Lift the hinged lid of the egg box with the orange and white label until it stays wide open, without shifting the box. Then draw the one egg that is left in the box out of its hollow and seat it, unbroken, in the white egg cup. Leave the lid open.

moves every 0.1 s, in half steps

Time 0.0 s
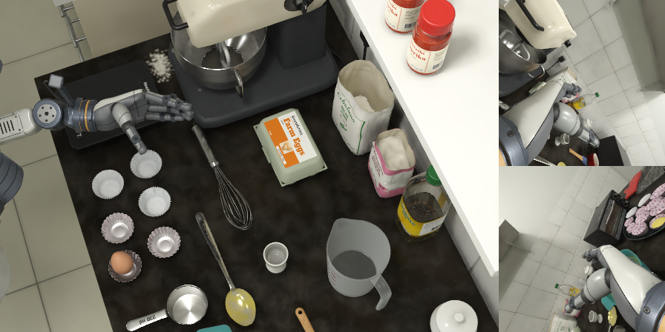C565 R446830313572486568570512429096t515488623i521606624m504606625r487607622l472604602e345858259 L448833422576489436435489425096t515512623i521394624m504394625r487393622l472396602e333846414

hold
Lm500502500
Li498500500m500519499r500511501l500502501
Li496500500m500544485r500542494l502524507
Li495500500m502554462r502563467l506554496
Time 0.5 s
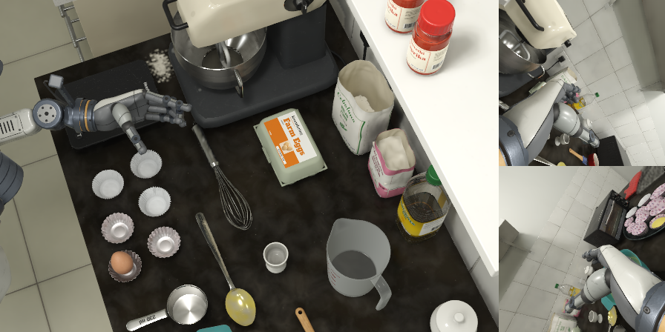C565 R446830313572486568570512429096t515488623i521606624m504606625r487607622l472604602e345858259 L448833422576489436435489425085t515512623i518395624m504430616r487425619l473413608e333846414

Lm502539457r503549448l507560467
Li498500500m502516471l505536455
Ll501509466
Lm500501494l500499485
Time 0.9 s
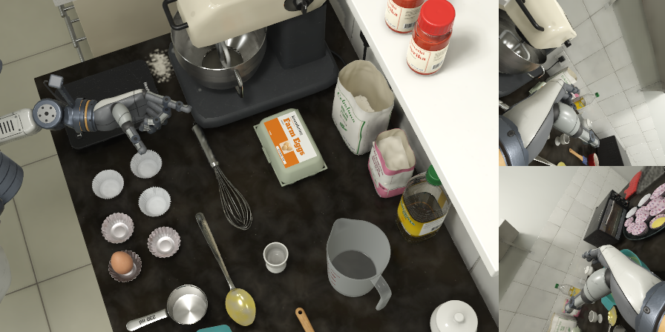C565 R446830313572486568570512429096t515488623i521606624m504606625r487607622l472604602e345858259 L448833422576489436435489425071t515512623i515395624m506457579r490461571l479462563e333846414

Lt500499500i500501500m500500495r500499495
L517506504506498502500t500488501i500511501
L541514512515496503500t500485501i500513501
L550518513518496503500t500486501i500515501
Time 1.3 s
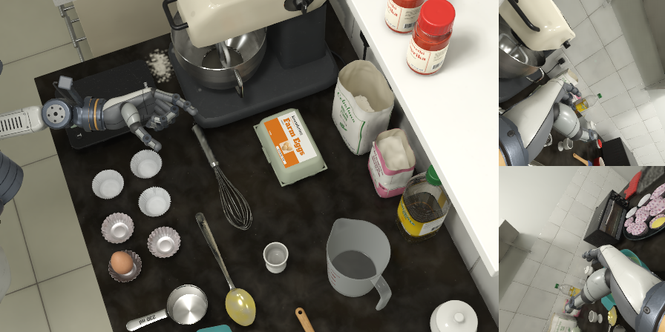C565 R446830313572486568570512429096t515488623i521606624m504606625r487607622l472604602e345858259 L454835424577495437436494423052t515499624i515407625m506457574r490460566l479461560e335844420

L542516510518496503500t500487500i500513500
L531516505517496504500t500493500i500508500l500499499
L529514504517496504500t501477498i501522498m500500497r500500497l501499498e528452561
L534518504518496503500t500491500i500509500m500500499r500500499l500500499e533478543
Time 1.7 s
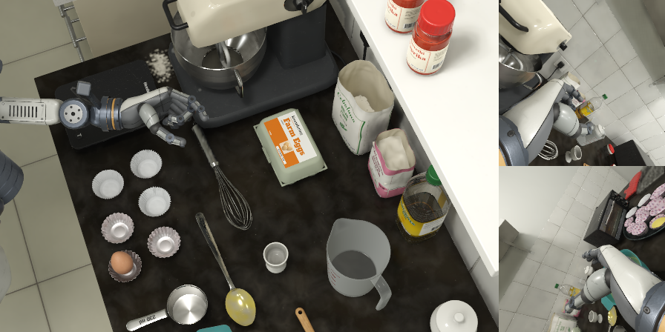C565 R446830313572486568570512429096t515488623i521606624m504606625r487607622l472604602e345858259 L461838425579503438438502421024t516481624i516427625m506457572r490460565l479461559e341835434

L544530507527494507500t500502500i500496500m500500501r500500501l500500501e547486544
L549536503536492508500i499489501l500500501e554484545
L543534501536492508500e551486539
L537530499536492508500e550486533
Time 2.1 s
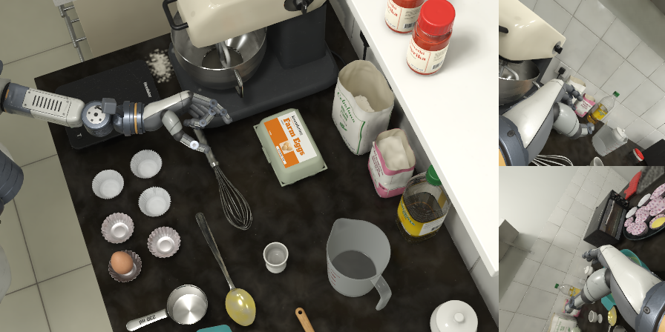C565 R446830313572486568570512429096t515488623i521606624m504606625r487607622l472604602e345858259 L471847426581523446442518421035t515487624i515418626m506457574r490460566l479461560e352833443

L528528495536492508500e543488526
L522526493536492508500e538488522
L517522493537492507500e533494516
L515520496537494507500e527506507
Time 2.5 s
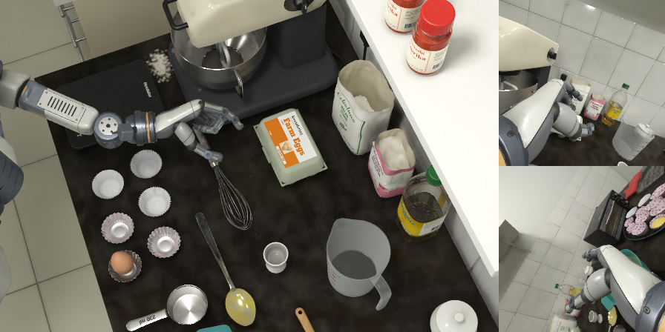C565 R446830313572486568570512429096t515488623i521606624m504606625r487607622l472604602e345858259 L476853425582540460445537425035t515488624i515418626m506457574r490460566l479461560e360831448

L512520496534494507500e520516500
L510520500534492507500e517520497
L510520503537492507500e516524494
L511522505536492508500e518520496
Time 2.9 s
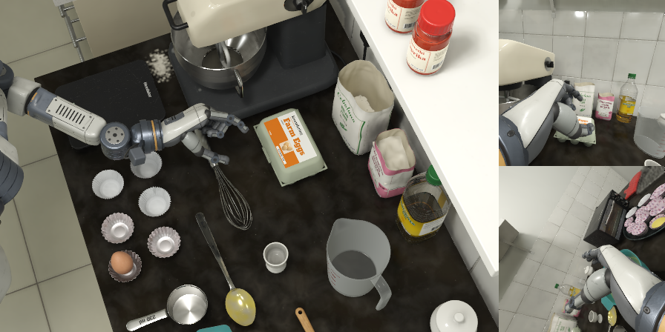C565 R446830313572486568570512429096t515488623i521606624m504606625r487607622l472604602e345858259 L478858426581553477447553434035t515488624i515418626m506457574r490460566l479461560e364835447

L513524509536494508500e517522493
L515526513536494508500e521518495
L516526516534492507500e528510503
L516526516535492506500
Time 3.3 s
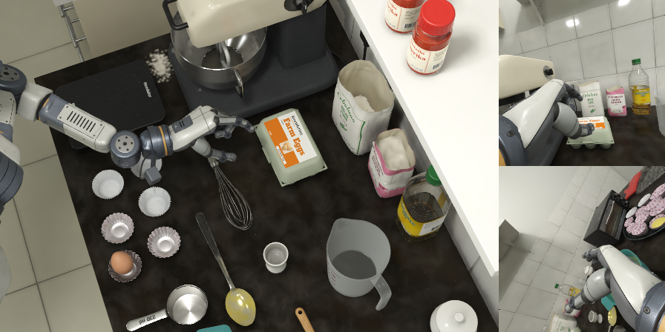C565 R446830313572486568570512429096t515488623i521606624m504606625r487607622l472604602e345858259 L482864430579561497447566447035t515488624i515418626m506457574r490460566l479461560e369839447

L514524515536494508500
L514522515536494508500
L513522516534492507500
L511520515534492507500
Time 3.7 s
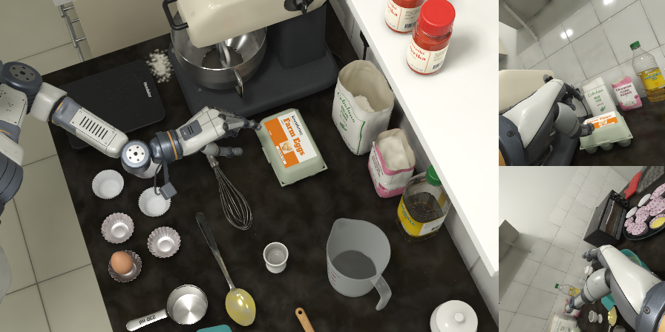C565 R446830313572486568570512429096t515488623i521606624m504606625r487607622l472604602e345858259 L484869434575563518446575463035t515488624i515418626m506457574r490460566l479461560e376839448

L511516513530494506500
L509512511525496506500
L504510508518496503500
L502506504510498503500
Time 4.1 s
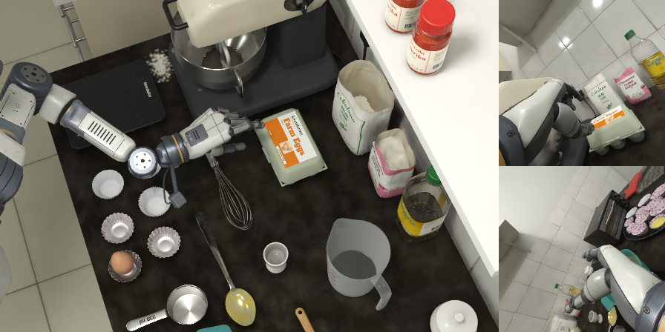C565 R446830313572486568570512429096t515488623i521606624m504606625r487607622l472604602e345858259 L486871436572562531444579474035t515488624i515418626m506457574r490460566l479461560e381840448

hold
hold
L500500500500500500500
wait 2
L507520500
L516542502
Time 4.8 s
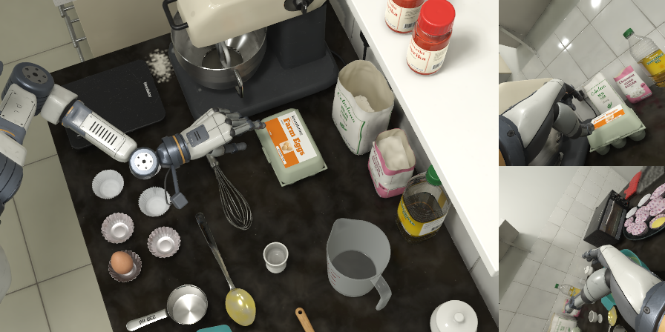C565 R446830313572486568570512429096t515488623i521606624m504606625r487607622l472604602e345858259 L487873437572562532444579475035t515488624i515418626m506457574r490460566l479461560e382840447

L520554502
L522558503
L522556503
L521552505
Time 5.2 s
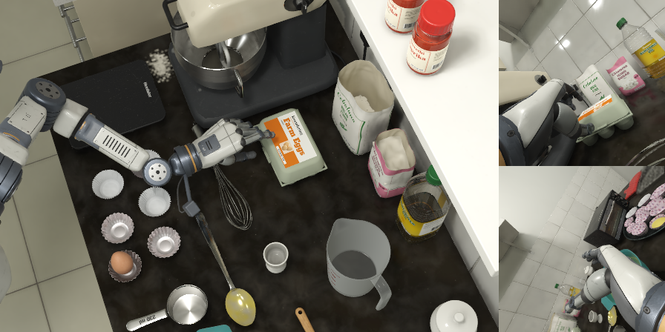C565 R446830313572486568570512429096t515488623i521606624m504606625r487607622l472604602e345858259 L492885437572562532444579475035t515488624i515418626m506457574r490460566l479461560e386848442

L520540507
L520528507
L515512506
L511504505
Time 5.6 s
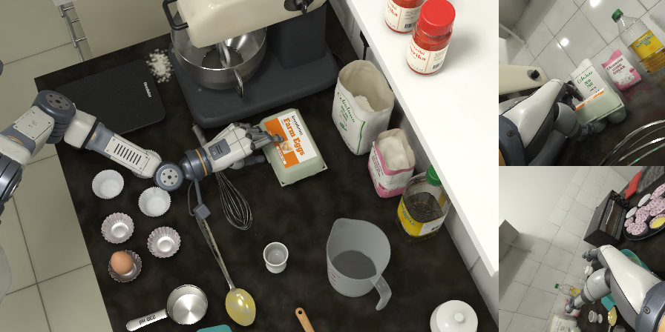C565 R446830313572486568570512429096t515488623i521606624m504606625r487607622l472604602e345858259 L496891439572562532444579475035t515488624i515418626m506457574r490460566l479461560e390851439

L507500505
L503496502
L502490501
L501486498
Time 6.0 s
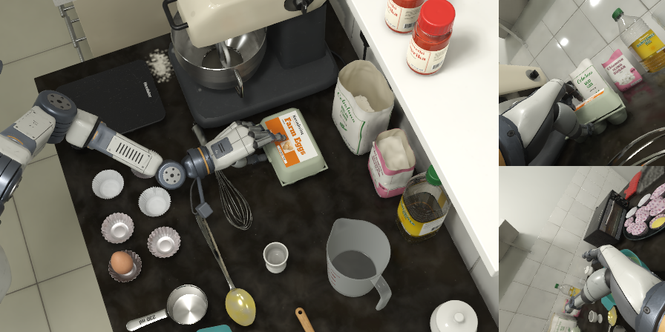C565 R446830313572486568570512429096t515488623i521606624m504606625r487607622l472604602e345858259 L497891439572562532444579475036t515488624i515418626m506457574r490460566l479461560e391851439

L502482501t499500500
L503478502
L504470501
L506466502
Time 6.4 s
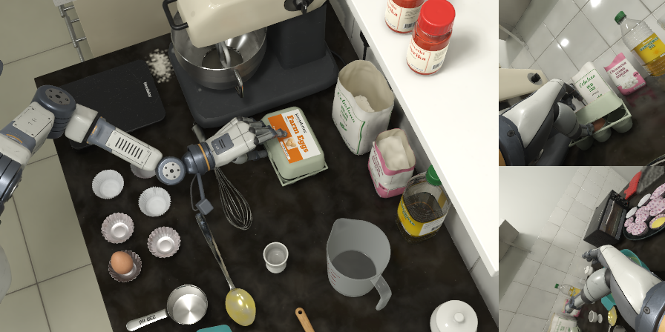C565 R446830313572486568570512429096t515488623i521606624m504606625r487607622l472604602e345858259 L497886439572562532444579475036t515488624i515418626m506457574r490460566l479461560e390849441

L511462505
L515460506
L519460508
L525460510
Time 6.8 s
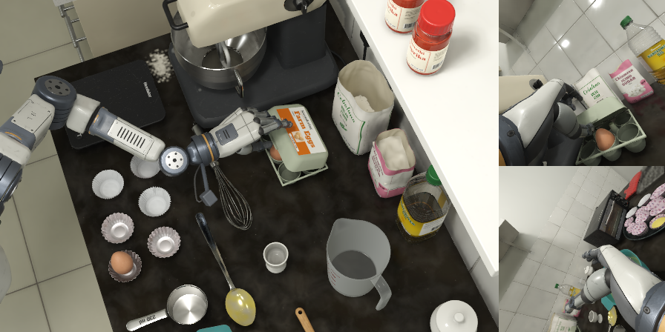C565 R446830313572486568570512429096t515488623i521606624m504606625r487607622l472604602e345858259 L500877441572562532444579475036t515488624i515418626m506457574r490460566l479461560e392845444

L528462513
L532464513
L534472514
L537476517
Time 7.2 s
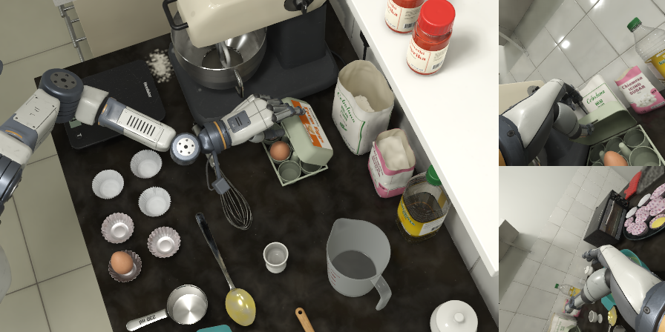C565 R446830313572486568570512429096t515488623i521606624m504606625r487607622l472604602e345858259 L506870443572562532443579475036t514488624i515418626m506457574r490460566l479461560e397841445

L539482518
L539484518
L540488516
L540492516
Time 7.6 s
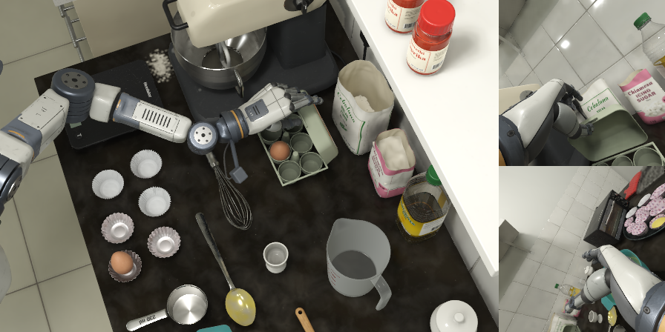C565 R446830313572486568570512429096t515488623i521606624m504606625r487607622l472604602e345858259 L515866447572562532443579475036t514488624i515418626m506457574r490460566l479461560e404840443

L540498516
L539502518
L537504517
L532506513500500497500
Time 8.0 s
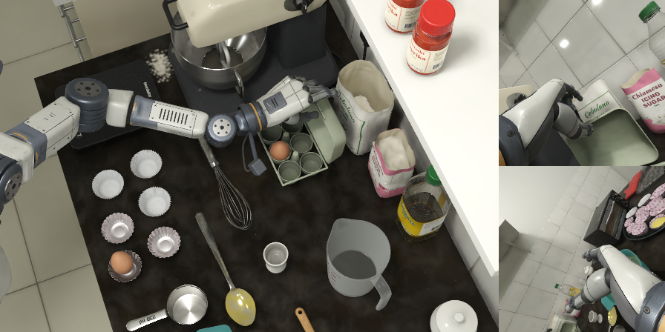C565 R446830313572486568570512429096t515488623i521606624m504606625r487607622l472604602e345858259 L525866451572562532443579475036t514488624i515418626m506457574r490460566l479461560e410842439

L519504508
L506502502500500500500
hold
hold
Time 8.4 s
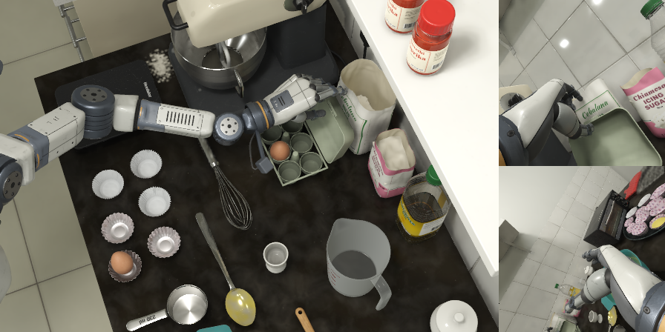C565 R446830313572486568570512429096t515488623i521606624m504606625r487607622l472604602e345858259 L527867452572561532444579475036t515488624i515418626m506457574r490460566l479461560e413843437

L492496497490492497500
L483494493479482495500t501489499i501511499m500500499r500500499l500500499
L469498488471476492500t502475496i502525496m500500497r500500497l500500497
L460500484467470491500t504461489i505537488l501500497
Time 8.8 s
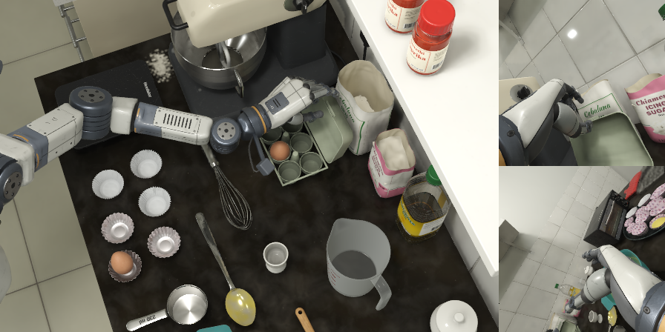C565 R446830313572486568570512429096t515488623i521606624m504606625r487607622l472604602e345858259 L525866451571563532449577462026t515482624i516425625m506457574r490460565l479461559e411845437

L451502482464468492500t499508501i499491501m500500502r500500501l500500501
L445504481464468492500m500500503l500500502
L440508477463468491500
L439510476463468491500t500509501
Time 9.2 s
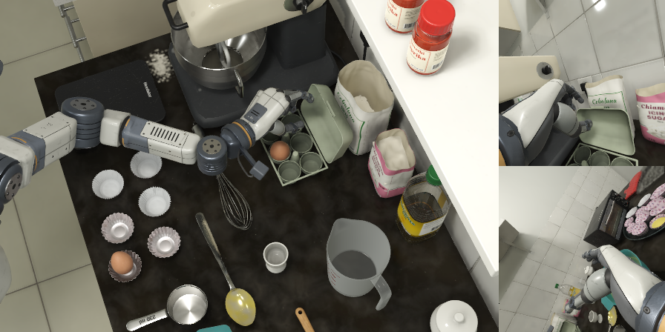C565 R446830313572486568570512429096t515488623i521606624m504606625r487607622l472604602e345858259 L512867446568567530469563429027t515482624i515423625m506457574r490460566l479461559e405851434

L437512478464468492500
L439512479464468492500
L442514478463466491500e480548449
L446518479464466489500e483546444
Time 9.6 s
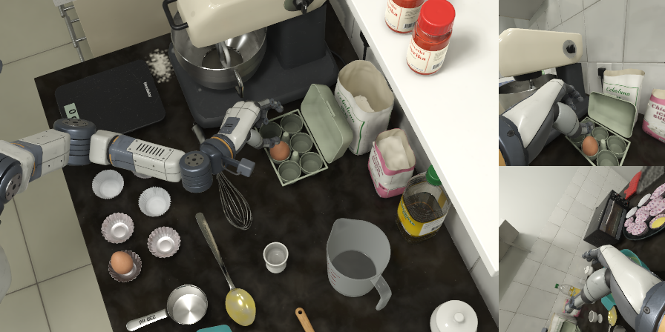C565 R446830313572486568570512429096t515488623i521606624m504606625r487607622l472604602e345858259 L498869442566570527493542409031t515485624i515422625m506457574r490460566l479461559e401860427

L451520482464466489500e489540443
L459518485464468492500e495538435
L469518488464470492500e503532431
L479518492469472492500e510524431
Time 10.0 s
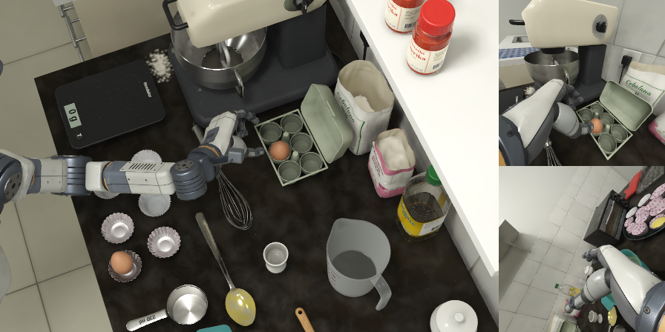C565 R446830313572486568570512429096t515488623i521606624m504606625r487607622l472604602e345858259 L489874439565572523518515403031t515485625i515422625m506457574r490460566l479461559e399868413

L486514495476478493500e512516445
L495512497482484494500e513508460
L498506499490490497500e509504477
L500502500
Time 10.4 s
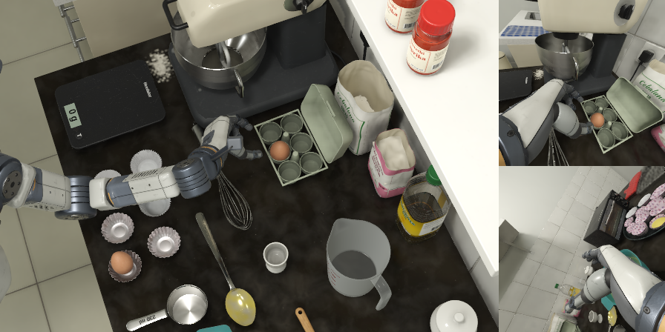C565 R446830313572486568570512429096t515488623i521606624m504606625r487607622l472604602e345858259 L487876438565573521531500405031t515485625i515422625m506457574r490460566l479461559e401870404

hold
hold
hold
L517516504504500501500t500495500i500504500
L533532509508500503500t501486498i501513498m500500498r500500498l500500499
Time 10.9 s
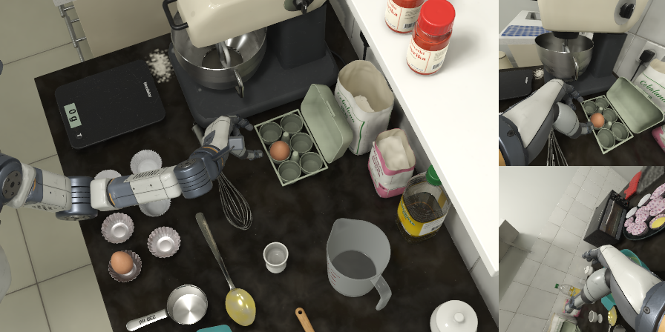C565 R446830313572486568570512429096t515488623i521606624m504606625r487607622l472604602e345858259 L488877438565573522531501405029t515484625i515423625m506457574r490460566l479461559e402870404

L542544510509500504500t500494499i500506499m500500499r499500500l501500500
L543548511510500503500t500502500i500497500m500500501r500500501
L538548512509498501500m500500501l500500501
L530544509506500502500
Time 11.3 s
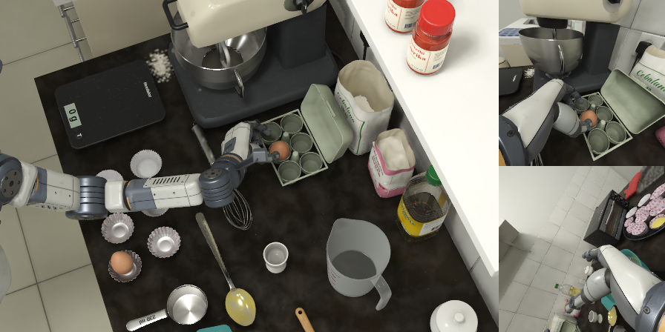C565 R446830313572486568570512429096t515488623i521606624m504606625r487607622l472604602e345858259 L497887441563573528532508406024t515480624i515426625m506457574r490460566l479461559e408868403

L520538507
L511528505500500500500
L506520502
L502516501
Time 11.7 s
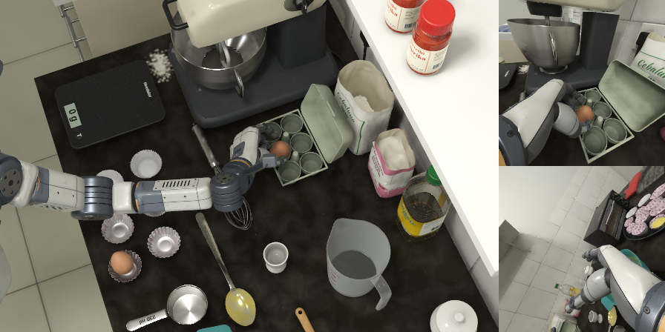C565 R446830313572486568570512429096t515488623i521606624m504606625r487607622l472604602e345858259 L500894442562573528532510406025t515481624i515425625m506457574r490460566l478461560e411867402

hold
hold
hold
L500504500
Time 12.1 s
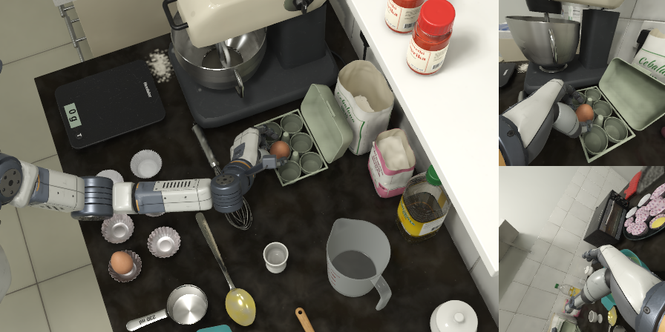C565 R446830313572486568570512429096t515488623i521606624m504606625r487607622l472604602e345858259 L500895442563573528531509406026t515481624i515425625m506457574r490460566l478461560e410867402

L500506500
hold
Lt499501500
L500504500
Lt498501500
L500502500
L500496500
L500490500t497501501
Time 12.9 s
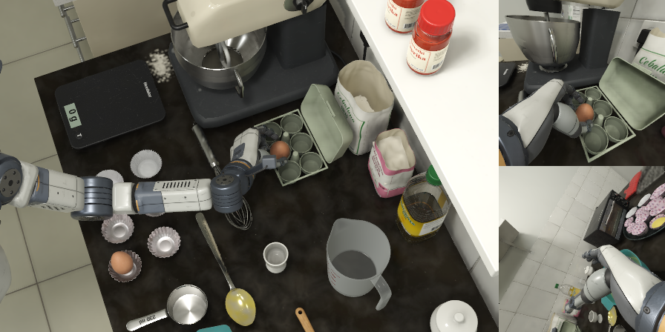C565 R446830313572486568570512429096t515488623i521606624m504606625r487607622l472604602e345858259 L500895442563573528531509406026t515482624i515425625m506457574r490460566l478461560e410867402

L500498500
L500510500t501500500
L500502500
L500494500
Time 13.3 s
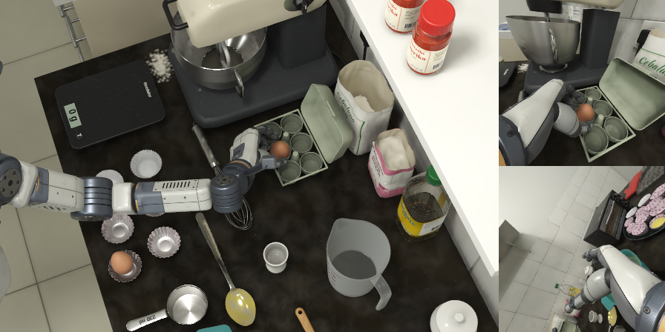C565 R446830313572486568570512429096t515488623i521606624m504606625r487607622l472604602e345858259 L500895442563573528531509406026t515482624i515425625m506457574r490460566l478461560e410867402

L502500501
L500510500
L500502500
L500490500t499500500
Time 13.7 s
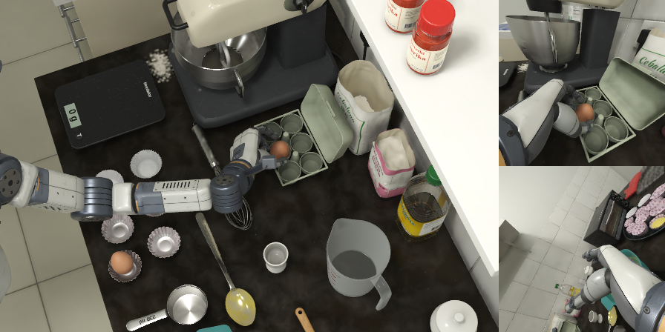C565 R446830313572486568570512429096t515488623i521606624m504606625r487607622l472604602e345858259 L500895442563573528531509406026t516482624i515425625m506457574r490460566l478461560e410867402

L502498501
L500510500
L500504500
L500492500
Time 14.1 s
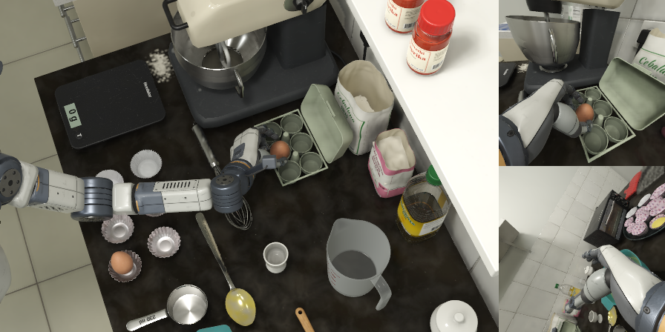C565 R446830313572486568570512429096t515488623i521606624m504606625r487607622l472604602e345858259 L500895442563573528531509406026t515482624i515424625m506457574r490460566l478461560e410867402

L500498500
L500510500
L500504500
L500492500
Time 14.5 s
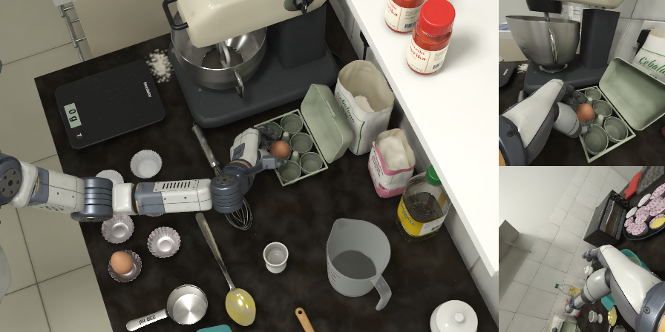C565 R446830313572486568570512429096t515488623i521606624m504606625r487607622l472604602e345858259 L500895442563573528531509406026t516482624i515424625m506457574r490460566l478461560e410867402

L500500500
L500510500
L500512500e501498506
hold
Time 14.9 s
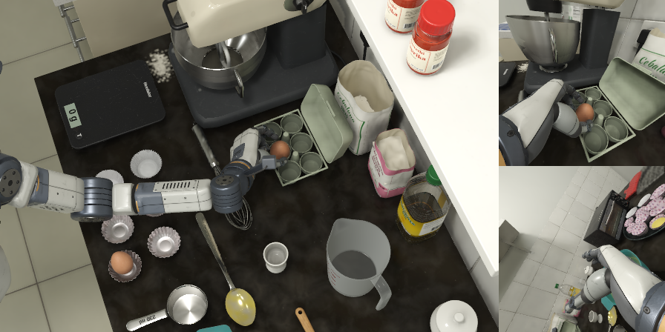C565 R446830313572486568570512429096t515488623i521606624m504606625r487607622l472604602e345858259 L500895442563573528531509406025t516481624i515424625m506457574r490460566l478461560e410867402

L500508500
hold
Lt498501500i500504500
hold
hold
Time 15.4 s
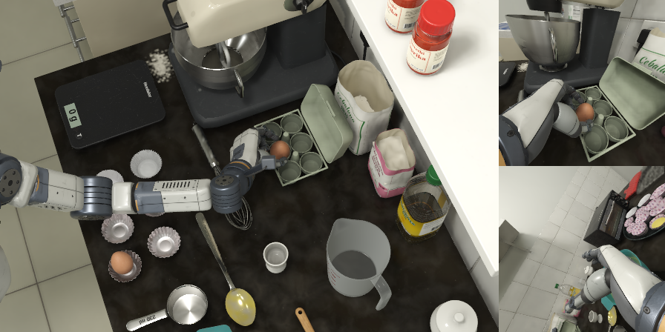C565 R446830313572486568570512429096t515488623i521606624m504606625r487607622l472604602e345858259 L500896442563572528531509405024t517481624i515427625m506457574r490460566l478461560e410867402

Li499503500
Li499503500
Li500504500
Li500504500
Lt498500500i500501500
Lt499494500i501505499m500500499r500500499l501500499
Lt499488498i501510497m500500497r500500497l501500497
Lt499486498i502513497m500500497
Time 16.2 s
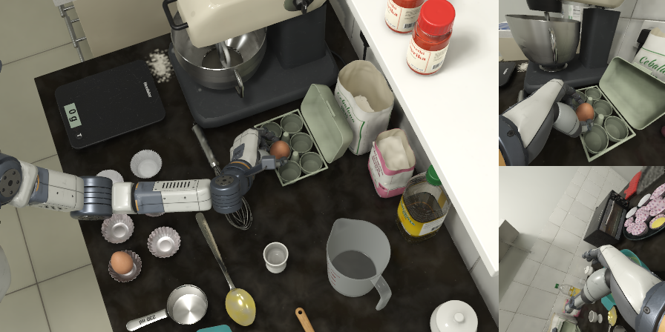C565 R446830313572486568570512429096t515488623i521606624m504606625r487607622l472604602e345858259 L500896442563573528531509405021t517480624i515431625m506457573r490460565l479461558e410867402

Lm500500497r500500497l501500497
Lt499485497i502513497m500500497r500500497
Lm500500497r500500497l500500498
Lm500500497r500500497l500500498
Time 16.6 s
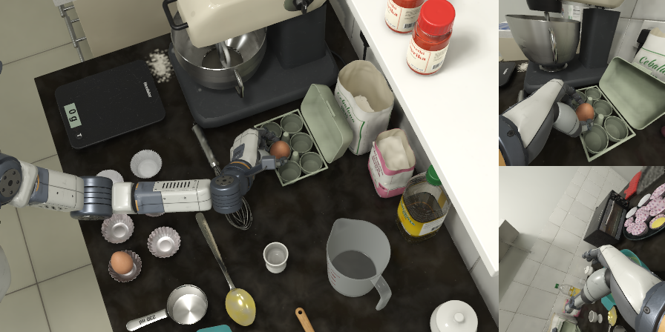C565 R446830313572486568570512429096t515488623i521606624m504606625r487607622l472604602e345858259 L500896442563572528531509406020t517480624i516432625m506457569r490460561l479461555e410867402

hold
L502506501505500503500m500500497r500499497l500499498
L502504501509500504500
L500504500513500506500
